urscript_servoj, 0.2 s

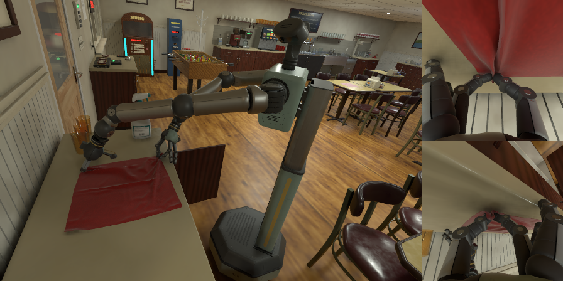R joints 85 -21 -118 54 -25 10 2, 533 350 918, 9 63 -77, -99 11 -3, 0, tips 0 -10 146, 23 85 141, 0 6 148, -23 88 140. L joints 82 32 -123 16 -43 17 37, 748 619 917, 40 27 -88, -55 83 0, 0, tips 0 9 143, 23 -94 137, 0 -7 144, -23 -88 141. Torso joints 792. Camera -28 1111 1562, 31 -81 -49, -90 -41 11
servoj([1.4773, -0.3609, -2.0516, 0.9392, -0.4409, 0.1804, 0.0286]) # right
rq_move(255) # right
set_thumb([0.000, -0.010, 0.146]) # right
set_index([0.023, 0.085, 0.141]) # right
set_middle([0.000, 0.006, 0.148]) # right
set_ring([-0.023, 0.088, 0.140]) # right
servoj([1.4262, 0.5649, -2.1402, 0.2874, -0.7530, 0.3006, 0.6469]) # left
rq_move(255) # left
set_thumb([0.000, 0.009, 0.143]) # left
set_index([0.023, -0.094, 0.137]) # left
set_middle([0.000, -0.007, 0.144]) # left
set_ring([-0.023, -0.088, 0.141]) # left
set_torso([0.792])

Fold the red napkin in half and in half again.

servoj([1.4749, -0.3638, -2.0518, 0.9328, -0.4401, 0.1778, 0.0304]) # right
set_thumb([0.000, 0.023, 0.126]) # right
set_index([0.023, 0.079, 0.144]) # right
set_middle([0.000, -0.038, 0.113]) # right
set_ring([-0.023, 0.090, 0.139]) # right
servoj([1.4139, 0.5466, -2.1676, 0.2618, -0.7426, 0.3234, 0.6640]) # left
set_thumb([0.000, -0.013, 0.130]) # left
set_index([0.023, -0.089, 0.140]) # left
set_middle([0.000, 0.027, 0.120]) # left
set_ring([-0.023, -0.089, 0.140]) # left
